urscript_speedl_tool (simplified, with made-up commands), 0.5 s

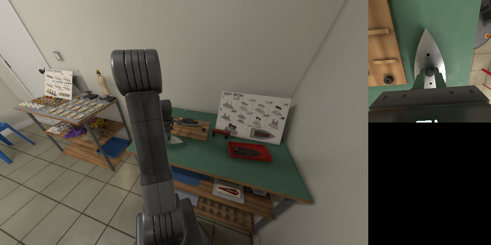R -103 549 579, 0 100 0, -28 0 -96, 23. Camera 603, 0 60 80, 100 0 0

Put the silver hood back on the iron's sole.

speedl(in_tool([0.005, -0.013, -0.197, 0.00, 0.00, 0.00]), a=5)
rq_move(255)
